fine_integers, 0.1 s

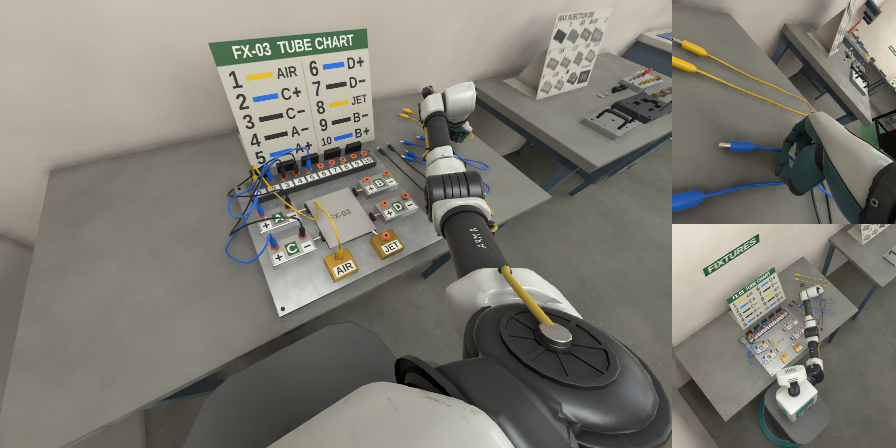R 552 -699 6, 0 0 -100, 27 -96 0, 0, tips 18 40 106, 20 49 107, 7 44 63, -10 43 56, -22 42 51. Base. Head -27 48. Camera 143 -41 486, 46 -30 -84, -44 -89 7
55195,-69927,609,-31114,-4201,12,0,1825,4048,10587,1960,4889,10680,689,4448,6295,-998,4322,5597,-2182,4176,5111,0,0,0,-4686,8381

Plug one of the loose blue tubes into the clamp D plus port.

54907,-69948,157,-31108,-4204,17,31,2109,6110,9041,2477,2906,9089,686,4430,6358,-1013,4279,5534,-2122,4105,5136,-2,0,1,-4686,8382
